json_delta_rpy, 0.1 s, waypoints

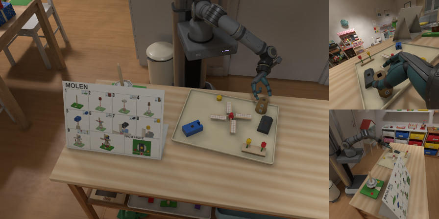R 602 143 90, 86 11 -50, 13 -99 0, 32, tips 13 8 105, 12 70 105, 5 37 63. Base. Camera 1433 -417 1055, -66 9 -75, 18 98 -5

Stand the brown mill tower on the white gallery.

{"arm": {"position": {"x": 8.2, "y": 0.5, "z": -24.0}, "rotation": {"roll": -0.4, "pitch": 0.1, "yaw": 0.0}, "grip": 0.28, "thumb": {"thumb_x": 0.1, "thumb_y": 6.2, "thumb_z": 0.0}, "index": {"index_x": 0.0, "index_y": -7.9, "index_z": 0.0}, "middle": {"middle_x": 0.0, "middle_y": -0.3, "middle_z": 0.1}}}
